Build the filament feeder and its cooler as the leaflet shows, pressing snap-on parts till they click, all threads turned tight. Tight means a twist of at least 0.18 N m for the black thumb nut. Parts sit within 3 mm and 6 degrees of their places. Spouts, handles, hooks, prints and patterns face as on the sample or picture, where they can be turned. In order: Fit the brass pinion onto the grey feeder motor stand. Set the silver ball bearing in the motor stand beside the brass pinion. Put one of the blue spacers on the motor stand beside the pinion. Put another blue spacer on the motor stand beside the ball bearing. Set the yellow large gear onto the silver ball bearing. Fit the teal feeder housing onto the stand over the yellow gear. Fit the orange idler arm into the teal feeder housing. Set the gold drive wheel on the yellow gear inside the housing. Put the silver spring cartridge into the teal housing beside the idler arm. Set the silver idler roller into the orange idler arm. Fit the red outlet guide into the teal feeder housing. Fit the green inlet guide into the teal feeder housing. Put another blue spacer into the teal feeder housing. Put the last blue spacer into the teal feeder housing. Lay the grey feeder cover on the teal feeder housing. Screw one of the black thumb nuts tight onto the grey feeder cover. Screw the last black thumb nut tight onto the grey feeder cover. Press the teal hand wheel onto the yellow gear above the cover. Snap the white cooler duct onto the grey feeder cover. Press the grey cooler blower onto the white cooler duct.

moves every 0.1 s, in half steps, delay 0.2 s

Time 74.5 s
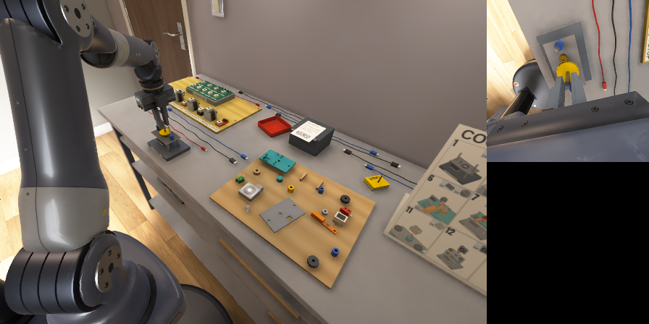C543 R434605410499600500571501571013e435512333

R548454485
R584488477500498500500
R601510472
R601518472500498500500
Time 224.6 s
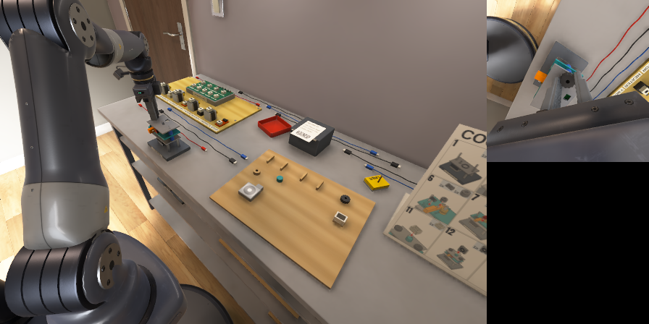C543 R425603419500600500503500600024e431517339

R500498498500608502500
R500498498500608500500
R500498498500608500500
R500498498500608502500
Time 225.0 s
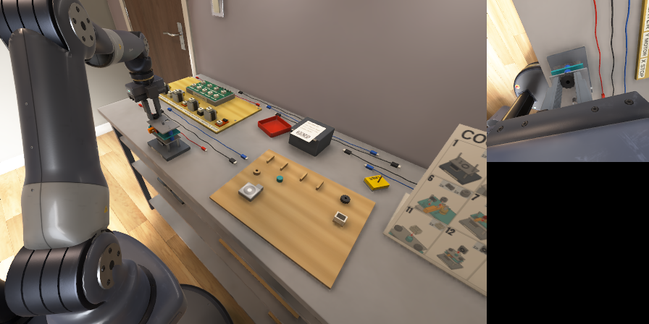C543 R425603419500600500576500565023e431517339

R500498498500610502500
R500498498500610502500
R500500498500608500500
R500500498500608500500
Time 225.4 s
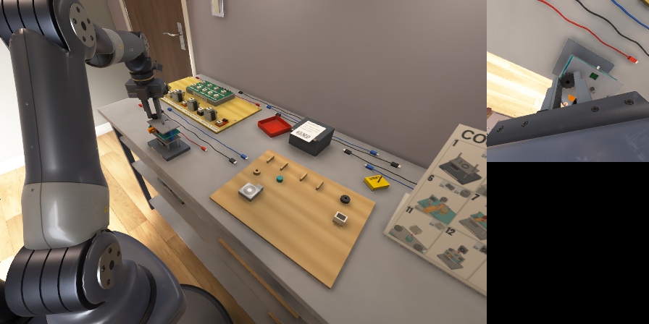C543 R425603419500600500599500488023e431517339

R500500498500610500500
R500500498502608502500
R500500498502610502500
R500500498500608500500
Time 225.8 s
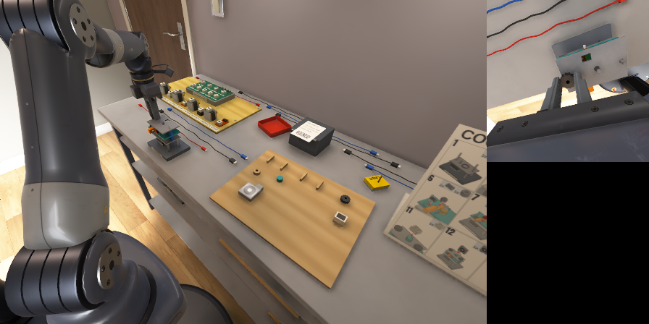C543 R425603419500600500559500419023e431517339

R500500498500610500500
R500500498500608502500
R500500498500608502500
R500500498500608500500
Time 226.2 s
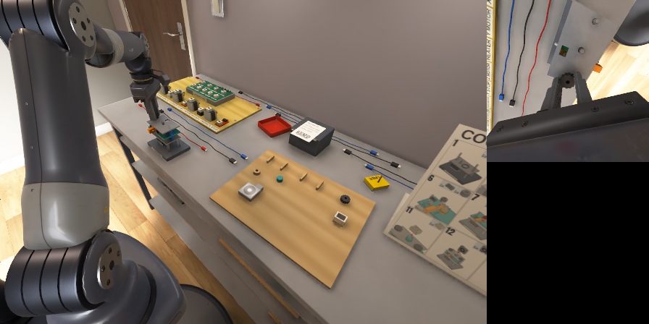C543 R425603419500600500480500402023e431517339

R500500498500610500500
R500500498500600500510
R500500498500564500507
hold
